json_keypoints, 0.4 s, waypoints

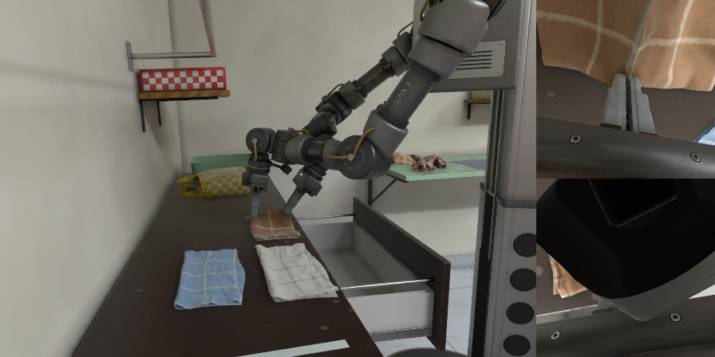R 481 55 850, 55 21 -81, 36 -93 0, 2. L 573 89 848, 15 6 -99, -35 93 0, 3. Base. Camera 254 1085 1162, 26 -94 -20, -97 -26 -4
{"right": {"points": [415.0, 29.3, 946.7, 476.9, 65.0, 849.7, 484.8, 44.3, 849.7]}, "left": {"points": [555.0, 82.5, 966.9, 568.5, 99.8, 848.4, 576.5, 78.7, 848.4]}, "base": [0.0, 0.0, 0.000]}

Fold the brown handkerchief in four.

{"right": {"points": [416.5, 28.0, 988.2, 476.2, 64.3, 890.0, 484.8, 42.8, 890.0]}, "left": {"points": [554.8, 83.6, 1009.9, 568.1, 101.0, 891.3, 576.6, 79.5, 891.4]}}
